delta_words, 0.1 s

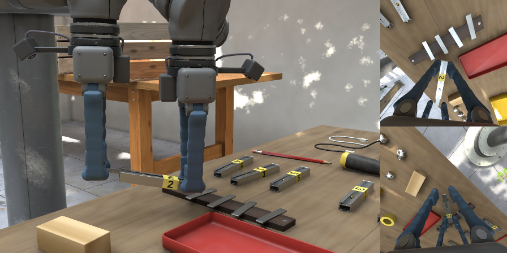R -130 171 577, -3 100 -2, -14 1 99, 28. L 0 199 598, -2 100 0, 16 0 -99, 17. Camera 971, 0 20 98, 100 1 0

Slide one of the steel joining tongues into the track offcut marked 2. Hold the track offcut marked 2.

R left 2 up 1 tipaway 0 L right 0 close 17
